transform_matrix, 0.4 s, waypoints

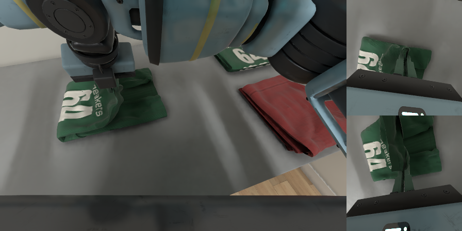R 467 154 150, 29 23 -93, 31 -94 -14, 4. L 650 204 150, 28 23 -93, 34 -93 -13, 6. Base. Head 0 56. Camera 217 0 391, 56 0 -83, 0 -100 0
right matrix: 0.905 0.310 0.291 0.467 0.248 -0.941 0.231 0.154 0.346 -0.137 -0.928 0.150; gripper: 0.004
left matrix: 0.900 0.339 0.275 0.650 0.279 -0.931 0.235 0.204 0.336 -0.135 -0.932 0.150; gripper: 0.006
base: 0.000 0.000 0.000
head: 0.001 0.978

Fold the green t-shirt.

right matrix: 0.927 0.265 0.267 0.478 0.169 -0.927 0.333 0.121 0.336 -0.264 -0.904 0.110; gripper: 0.001
left matrix: 0.901 0.364 0.235 0.659 0.268 -0.895 0.357 0.178 0.340 -0.259 -0.904 0.110; gripper: 0.007
head: 0.001 0.976
